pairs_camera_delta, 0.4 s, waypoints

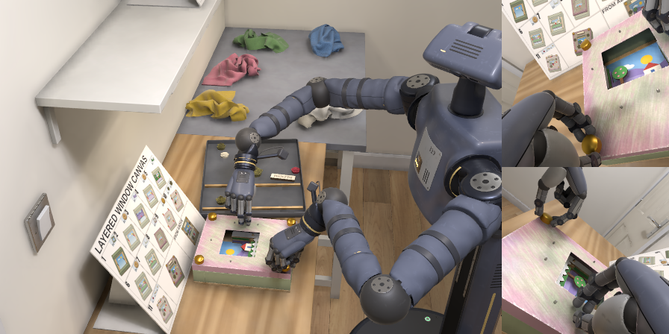R -15 145 1645, -3 94 35, -14 34 -93, 1, tips 15 40 124, 24 56 125, 6 56 126, -10 40 66, -21 39 60. L 87 245 1499, 2 81 58, 99 -11 13, 20, tips 15 -29 125, 24 -64 126, 6 -64 125, -10 -41 64, -21 -39 58. Base. Camera 1165, -2 -81 -59

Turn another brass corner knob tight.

R: position x=+1 y=+10 z=+9 rotation rx=+0.5 ry=+0.2 rz=-0.4 grip=+22 thumb thumb_x=-2 thumb_y=-21 thumb_z=+3 index index_x=+0 index_y=+0 index_z=+0 middle middle_x=+0 middle_y=+0 middle_z=+0 ring ring_x=+0 ring_y=+0 ring_z=+0 little little_x=+0 little_y=+0 little_z=+0 | L: position x=-2 y=+1 z=+0 rotation rx=+0.5 ry=+30.6 rz=+21.5 grip=-16 thumb thumb_x=+0 thumb_y=-8 thumb_z=-2 index index_x=-1 index_y=+5 index_z=-1 middle middle_x=+0 middle_y=+3 middle_z=-1 ring ring_x=+0 ring_y=+0 ring_z=-5 little little_x=+0 little_y=-1 little_z=-3 | base forward=+0 left=+0 turn_left=+0.0
